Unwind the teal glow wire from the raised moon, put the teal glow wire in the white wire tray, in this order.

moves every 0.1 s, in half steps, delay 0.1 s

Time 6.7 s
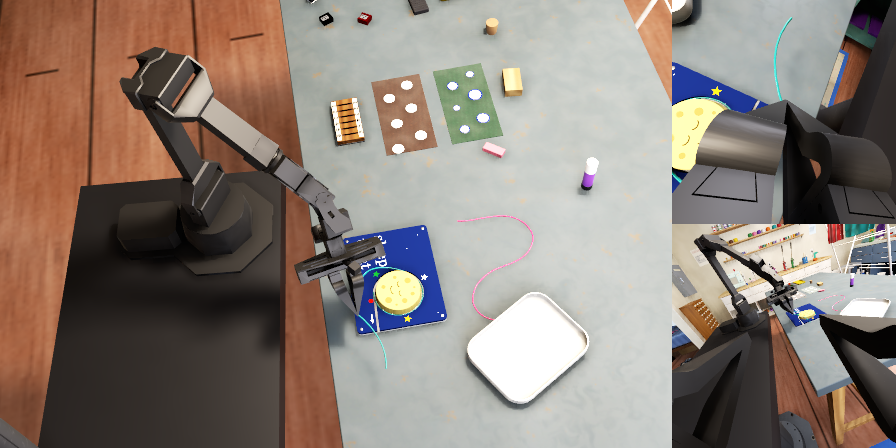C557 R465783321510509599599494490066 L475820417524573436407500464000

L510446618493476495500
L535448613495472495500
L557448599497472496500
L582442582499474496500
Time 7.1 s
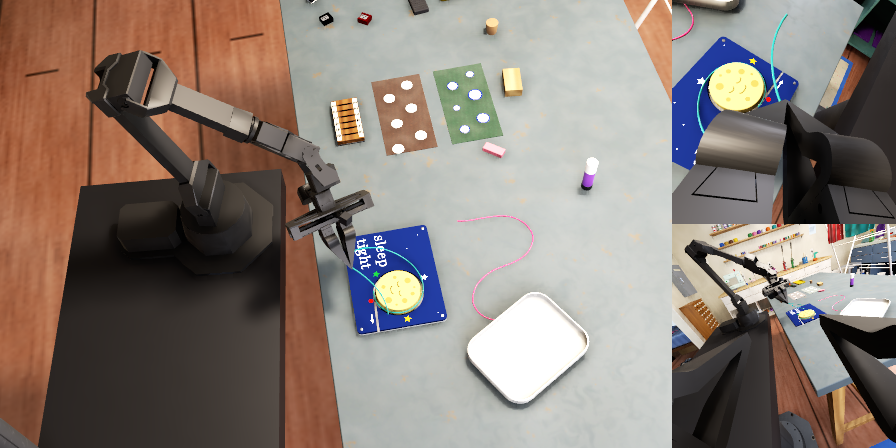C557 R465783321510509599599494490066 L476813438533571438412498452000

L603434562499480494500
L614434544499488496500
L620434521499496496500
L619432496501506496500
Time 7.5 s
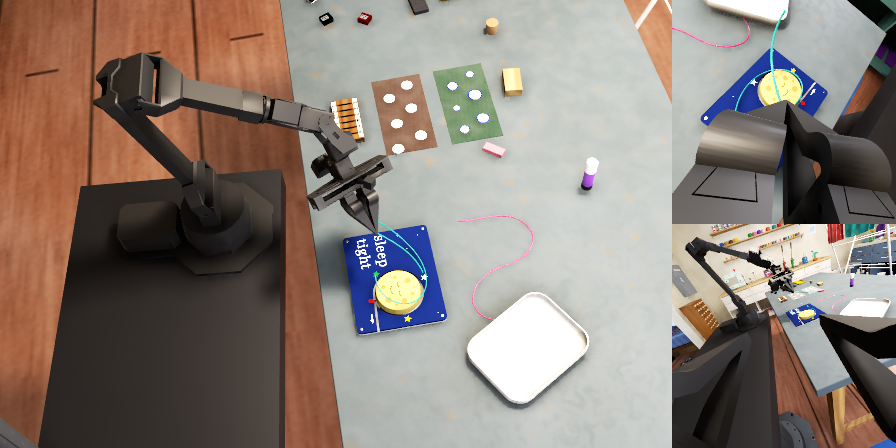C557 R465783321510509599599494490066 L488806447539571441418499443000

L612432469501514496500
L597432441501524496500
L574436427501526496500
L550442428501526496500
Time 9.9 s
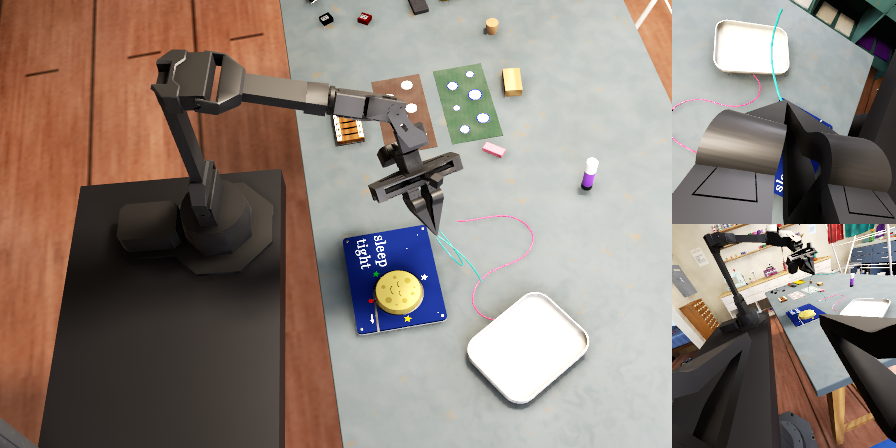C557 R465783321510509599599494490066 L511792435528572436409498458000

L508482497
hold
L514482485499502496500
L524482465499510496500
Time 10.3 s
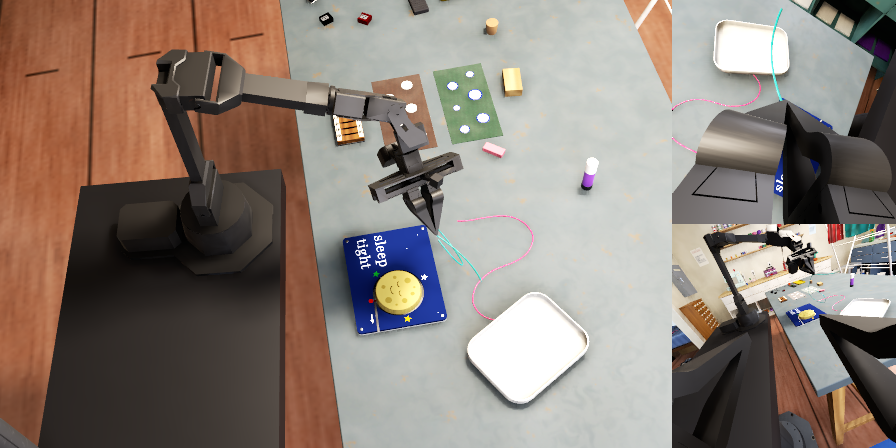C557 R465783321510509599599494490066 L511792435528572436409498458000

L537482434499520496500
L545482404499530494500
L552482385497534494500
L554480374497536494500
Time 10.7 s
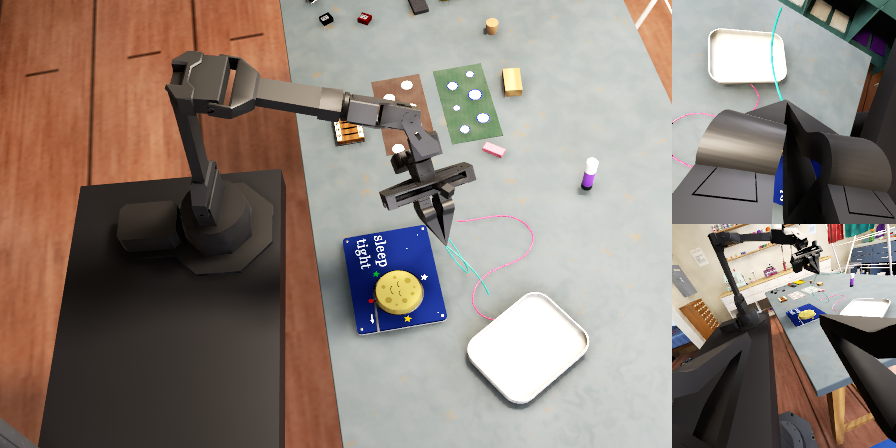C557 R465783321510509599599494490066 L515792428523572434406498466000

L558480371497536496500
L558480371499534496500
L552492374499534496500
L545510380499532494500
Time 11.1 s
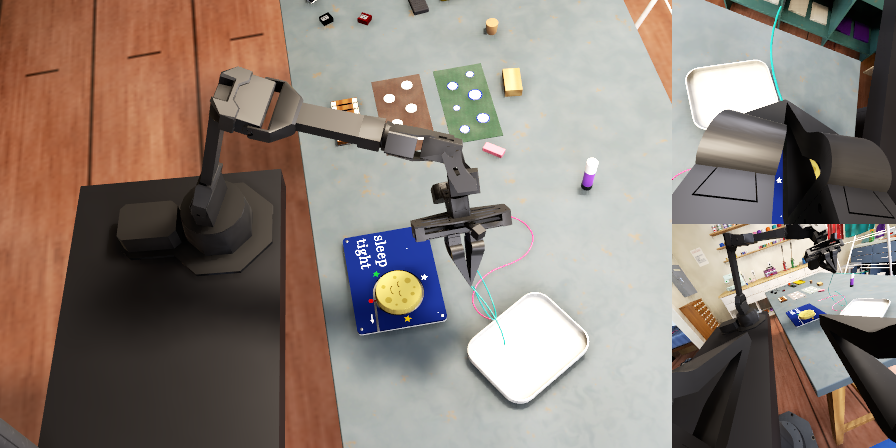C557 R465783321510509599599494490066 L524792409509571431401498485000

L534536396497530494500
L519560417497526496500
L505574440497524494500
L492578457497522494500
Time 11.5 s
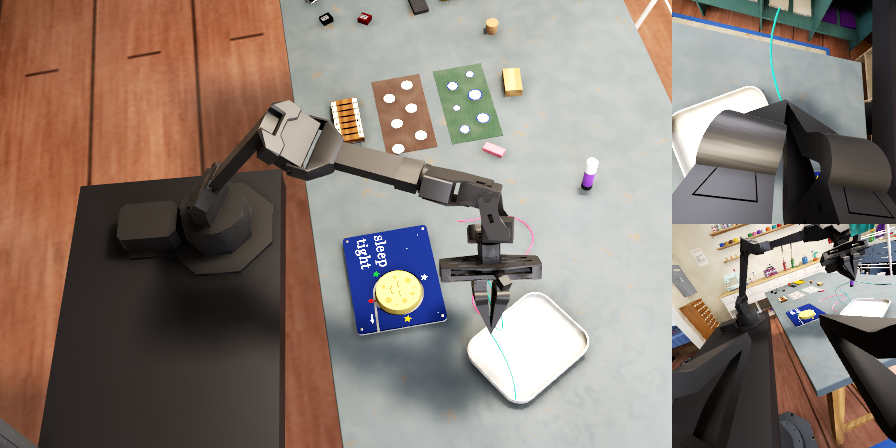C557 R465783321510509599599494490066 L529800393497572430400498501000

L482576467495520495500
L472576471495520497500
L467574474498518498500
L465564474498516498500
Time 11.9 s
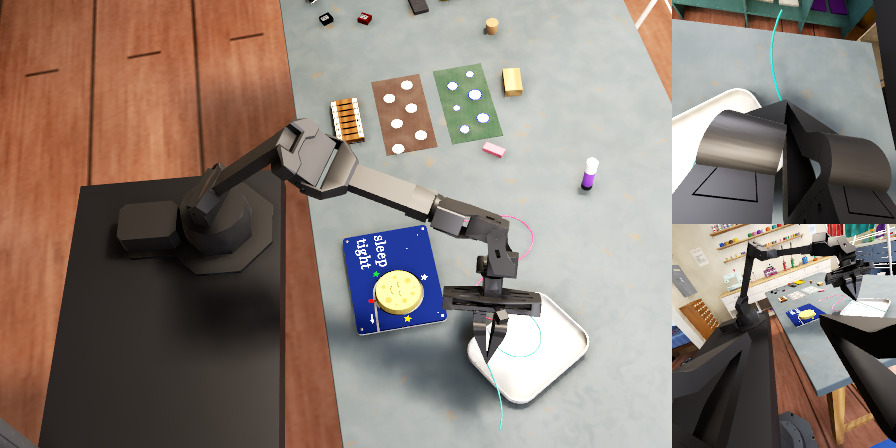C557 R465783321510509599599494490066 L527815388490571431401499513000

L469548477498514498500
L476534480498512498500
L483518485
hold
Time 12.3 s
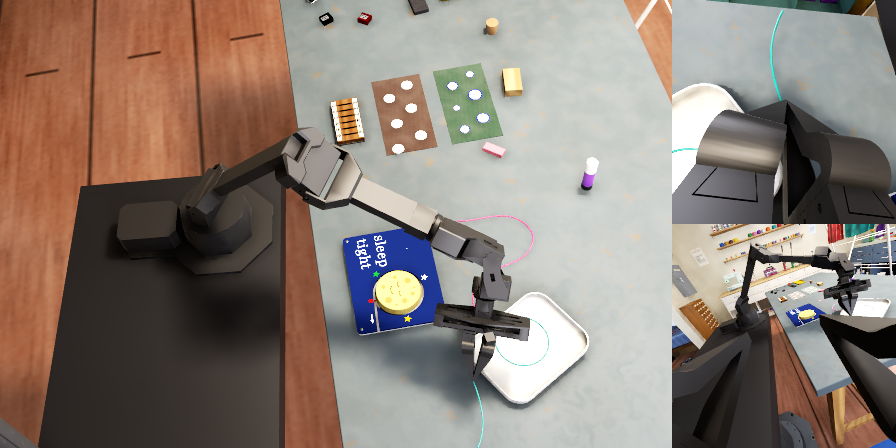C557 R465783321510509599599494490066 L522826385484571432402499521000

hold
hold
hold
L511490506499500496500
L522494522503500495500
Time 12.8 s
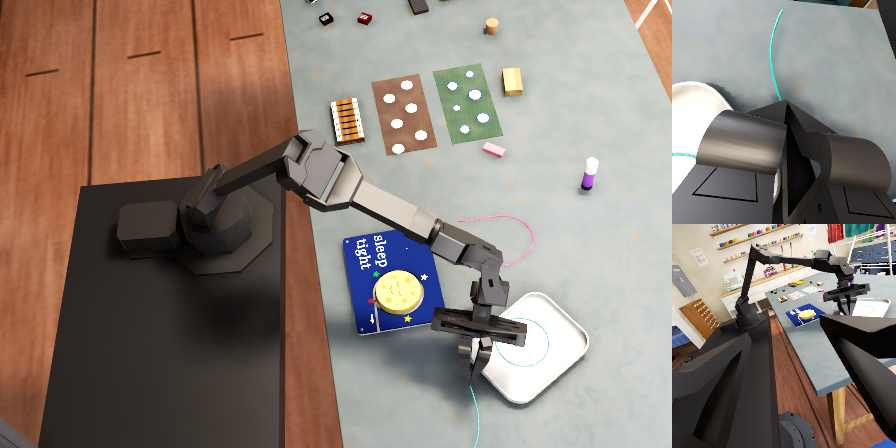C557 R465783321510509599599494490066 L521828385483571432402498522000

L538496540507498495500
L553492553509496492500
L562492562511492492500
L563494564511494492500
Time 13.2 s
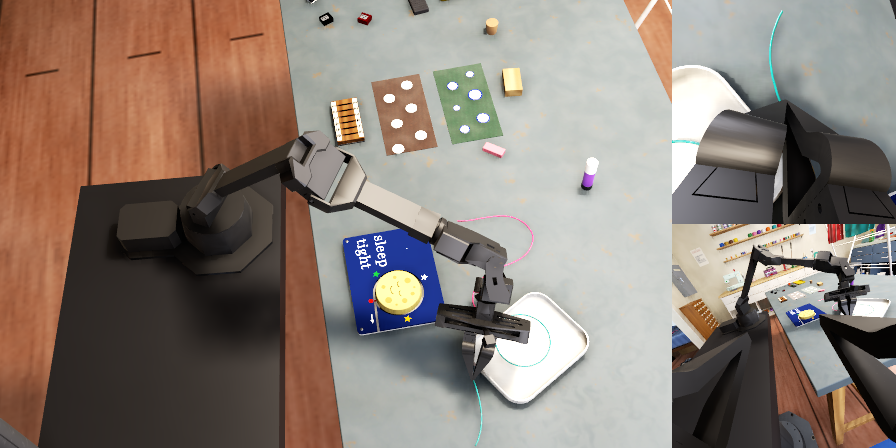C557 R465783321510509599599494490066 L525831390484575436403498522000

L562490562507494493500
L564486561505494495500
L565488565503492495500
L566488569503492495500
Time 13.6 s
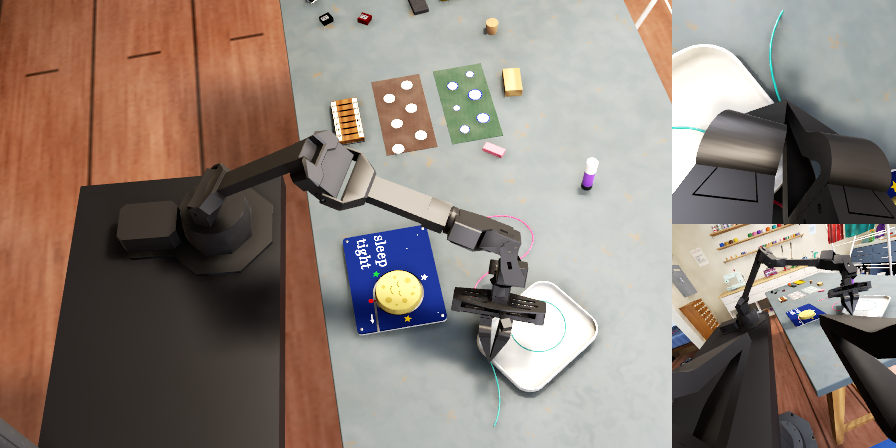C557 R465783321510509599599494490066 L533832398486578439402498520000

L564492570503492495500
L559494568
L550496560
L540496552501494496500
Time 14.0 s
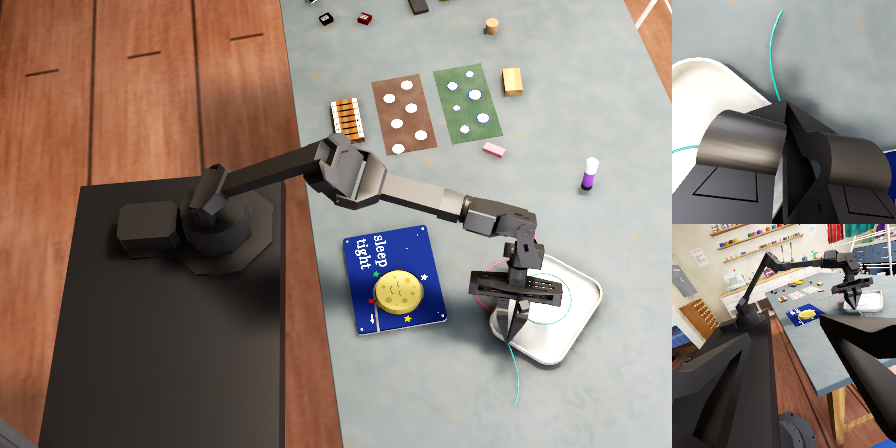C557 R465783321510509599599494490066 L540832406487578439402499519000

L530496541
L522496532502494498500
hold
hold
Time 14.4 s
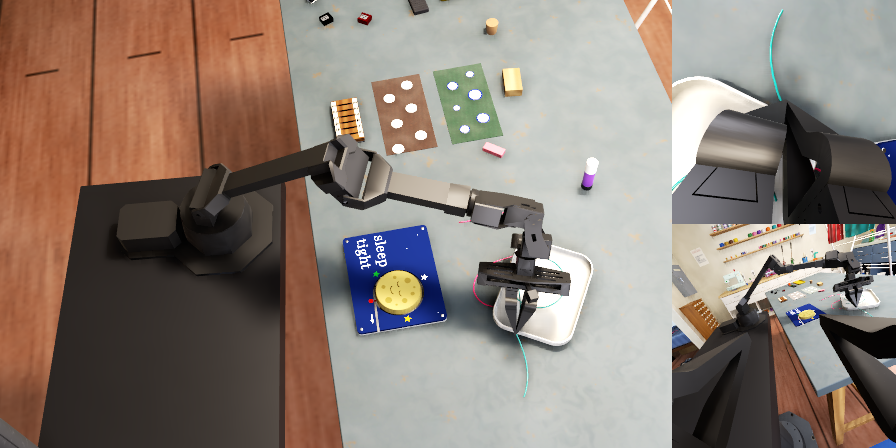C557 R465783321510509599599494490066 L543832409488578439402499518000

L512462500502492498522
L510434476502488498500
L510440457501486496500
L509454437499488492500
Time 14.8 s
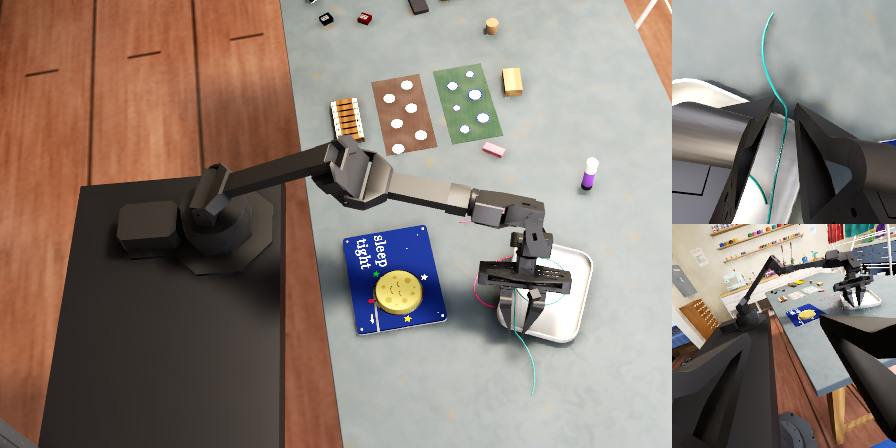C557 R465783321510509599599494490066 L543831409489579440401497515022

L511466427498490490500
L513472428498488490500
L516478434497488492500
L517486440497488494500
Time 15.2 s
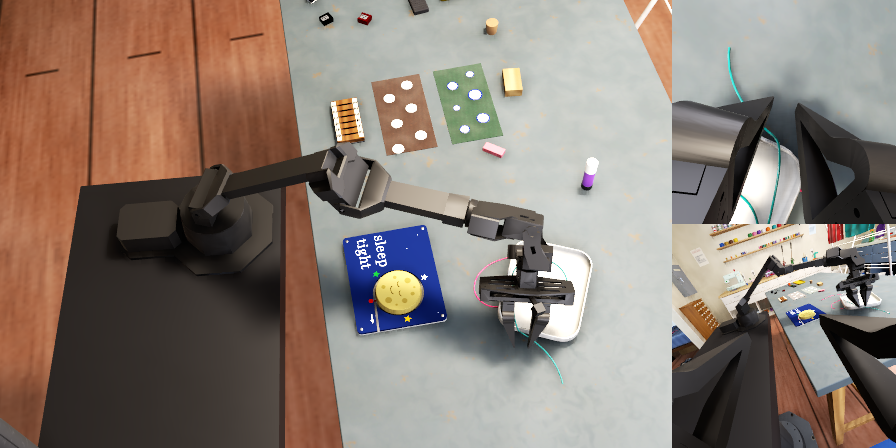C557 R465783321510509599599494490066 L544829399494579440400497506022

L515484448497490494500
L513480459
L509476472499496492500
L509474482
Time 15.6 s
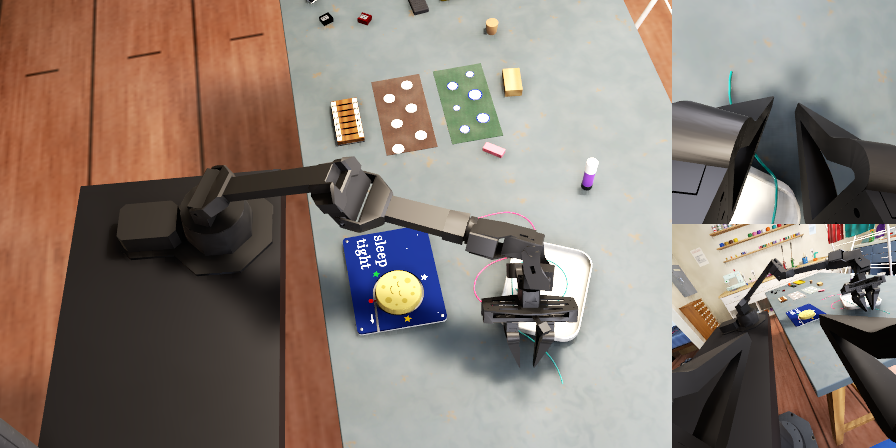C557 R465783321510509599599494490066 L545831393497579439400497501022

hold
hold
L517452495499484494504
L526438499501468494500
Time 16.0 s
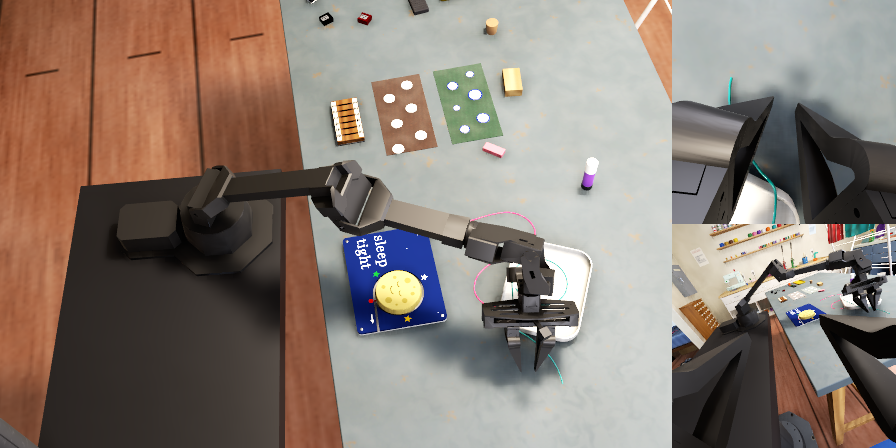C557 R465783321510509599599494490066 L546831391498580440400498500023

L535432504503456493500
L542424505502454491500
L543434504502454491500
L543448504504454491500
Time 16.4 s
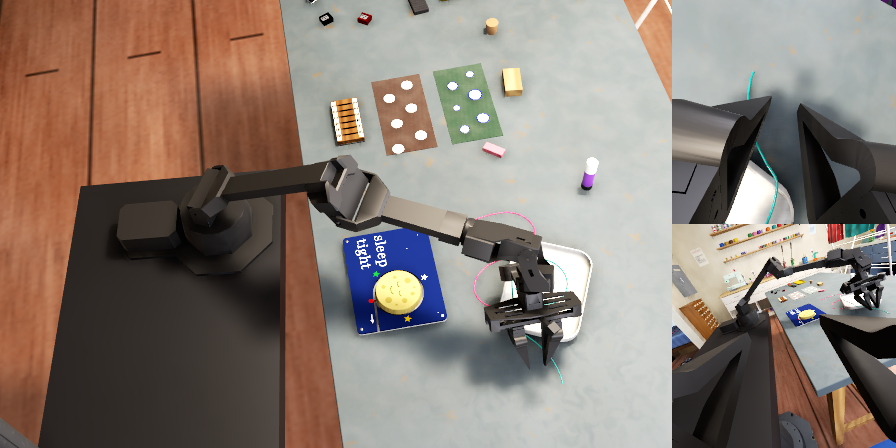C557 R465783321510509599599494490066 L550830393509582443402496480026

L539462503504456491500
L533468502502462491500
L524474500500476490500
L516476499
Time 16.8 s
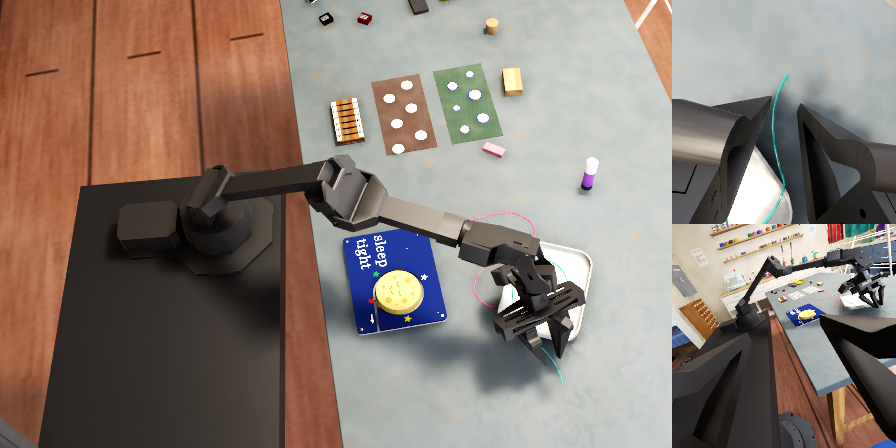C557 R465783321510509599599494490066 L556832395521584451411496455026

L511468496
L509460494
hold
hold
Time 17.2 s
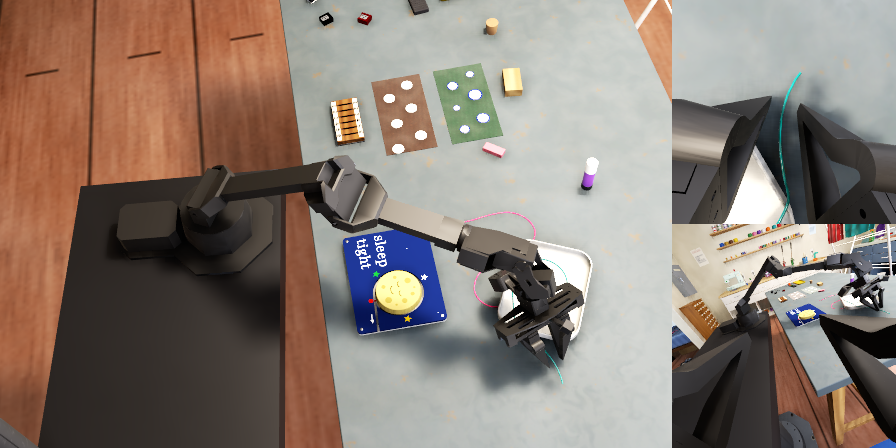C557 R465783321510509599599494490066 L557835396525584453413498451026

L505466495
L506476497497498492474
L505474495
L505466495497500492500
hold
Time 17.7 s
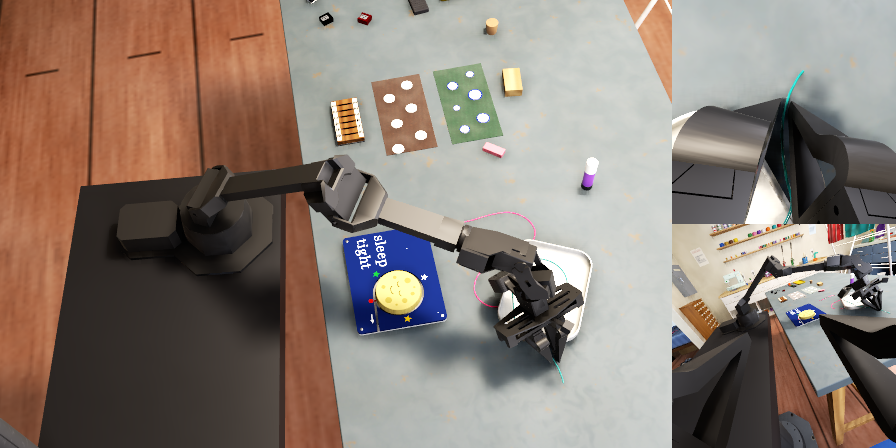C557 R465783321510509599599494490066 L558836397526584453414498449001

L498460490
L502432498497498494500
L503402508495494493500
L507388525494482491500
L512386543492472487500
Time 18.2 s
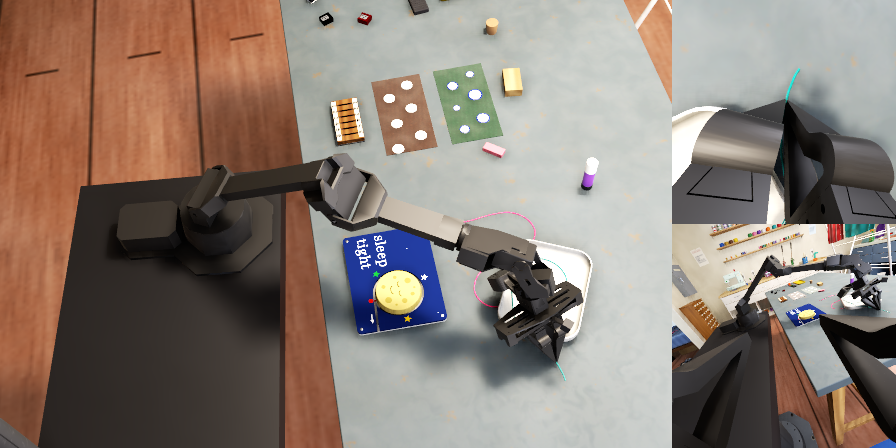C557 R465783321510509599599494490066 L557835397526585453414497449001

L516408562494466487500
L516434576494462487500
L515454581494462487500
L514466577494462487500
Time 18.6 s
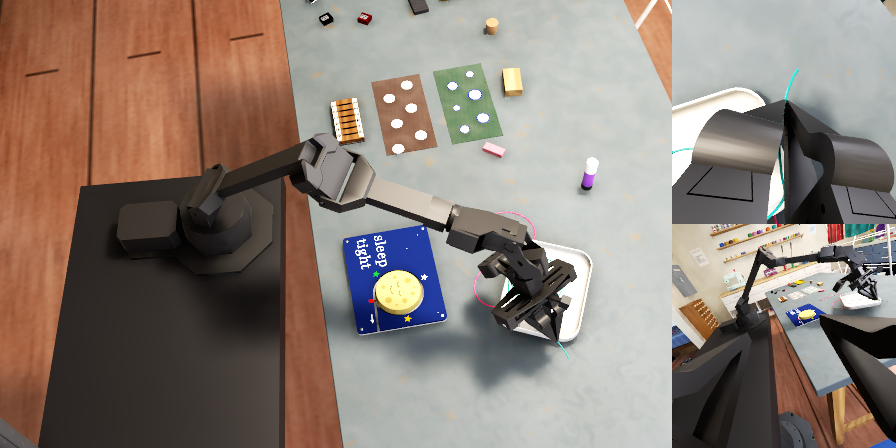C557 R465783321510509599599494490066 L557827404534583456423498436001

L515476560494466487500
L514480544495470487500
L513478524496478489500
L510472510496484489500
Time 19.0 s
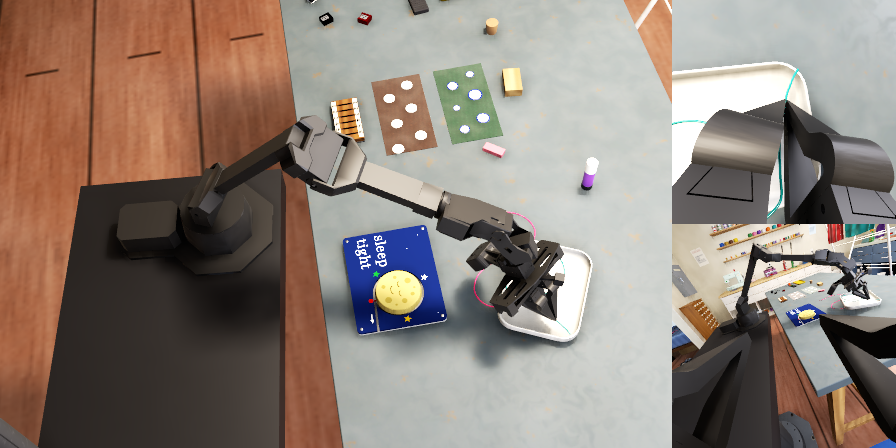C557 R465783321510509599599494490066 L558832415544582463438498422001

hold
hold
hold
hold
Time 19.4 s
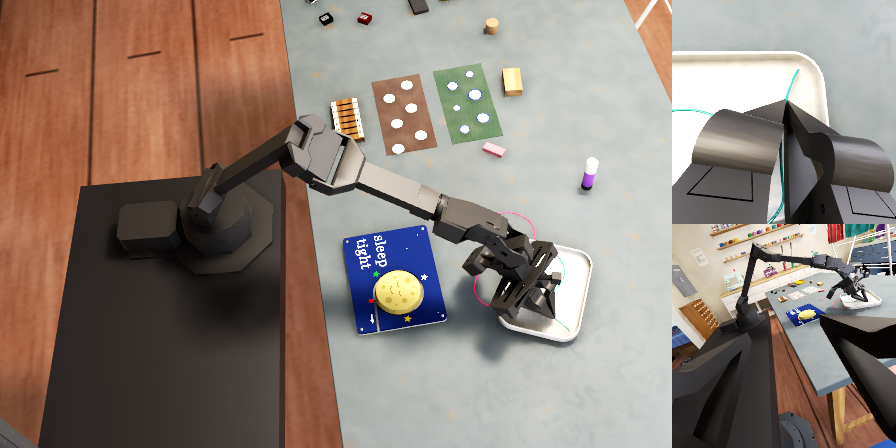C557 R465783321510509599599494490066 L559834416547581465442499419001

L516460499496506489500
L525470502496512489500
L529474505494518487500
L534478508492516487500
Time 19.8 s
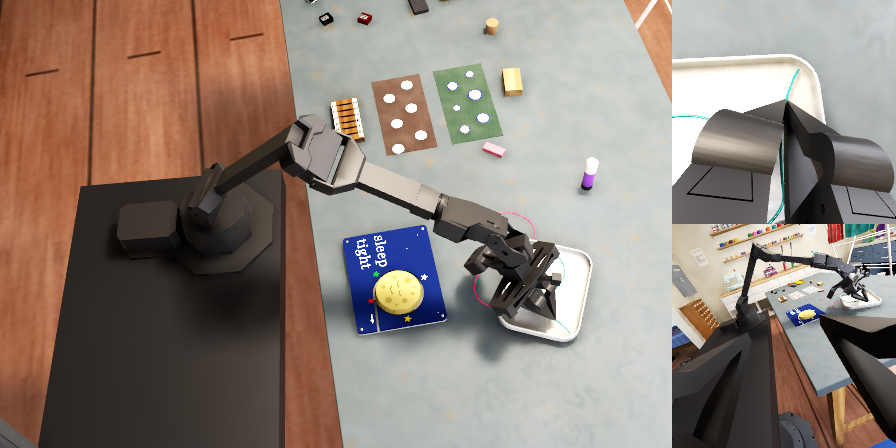C557 R465783321510509599599494490066 L559834415546580461436500423001

L528480509490514488500
L523480506490512488500
L518478501
hold
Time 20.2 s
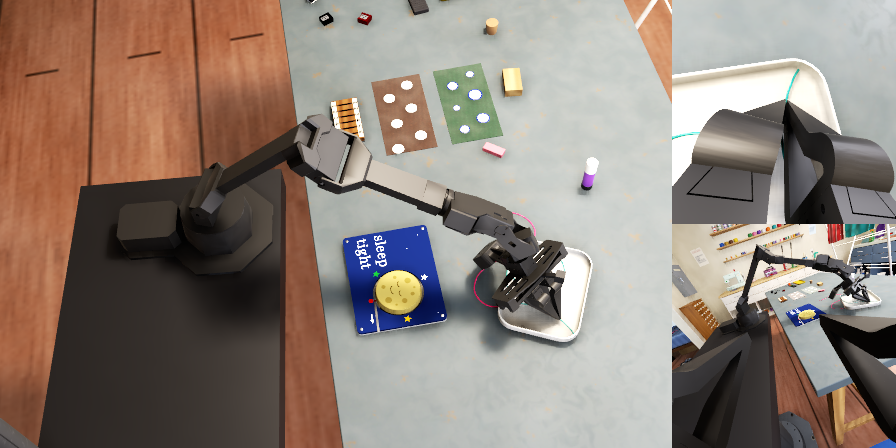C557 R465783321510509599599494490066 L561835416545577455430499428001

L514474499497500492500
hold
L514472499
L516458489
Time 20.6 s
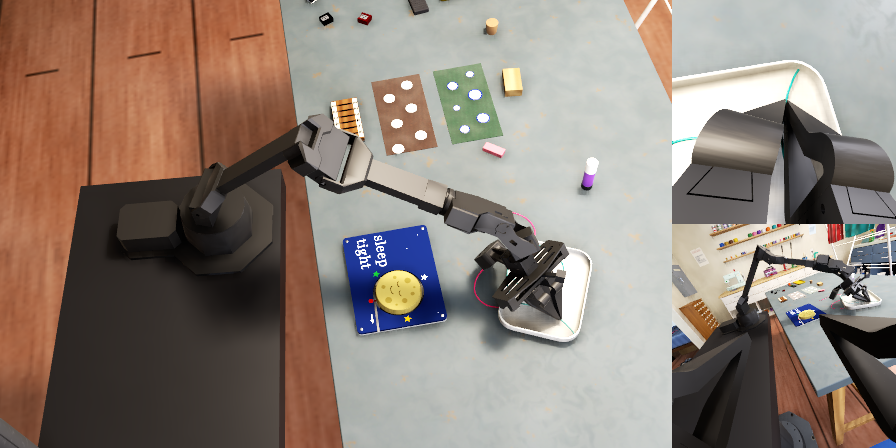C557 R465783321510509599599494490066 L562835416546576454430499428001

L522444474
L529440460
L531448449
L529462450
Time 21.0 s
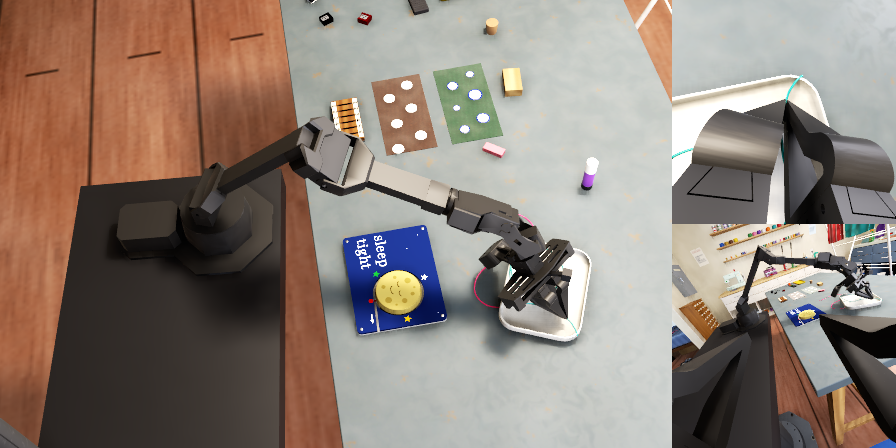C557 R465783321510509599599494490066 L564831414546576455431499428000

L524466463
L506458487499496494500
L487448508499488496500
L474452523501482496500
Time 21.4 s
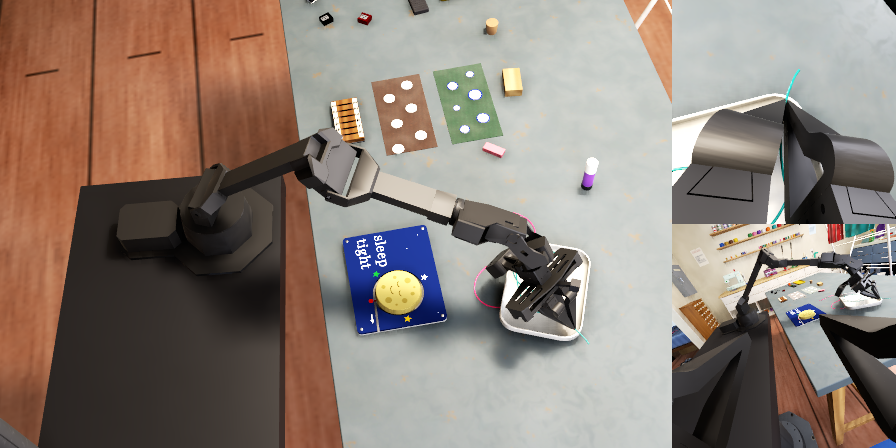C557 R465783321510509599599494490066 L565832410546577456432498427001

L470450524501480494500
L479462516501484492500
L487476505499488492500
hold
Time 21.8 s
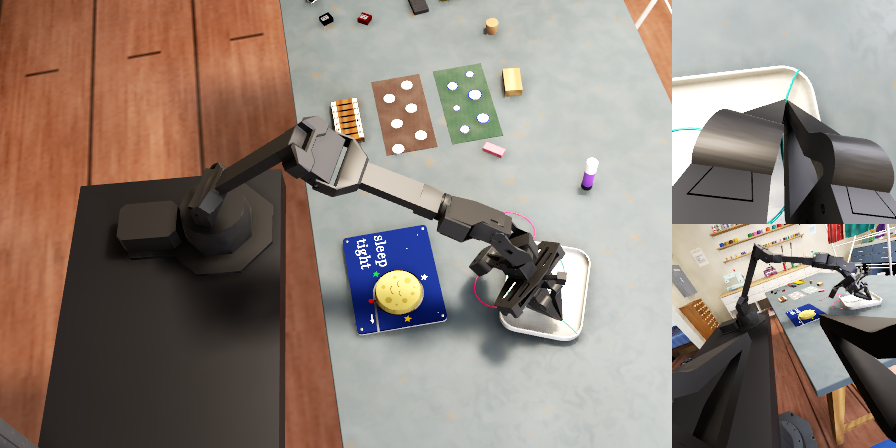C557 R465783321510509599599494490066 L561833415549579462439499421001

hold
L506452491
L506450491
hold
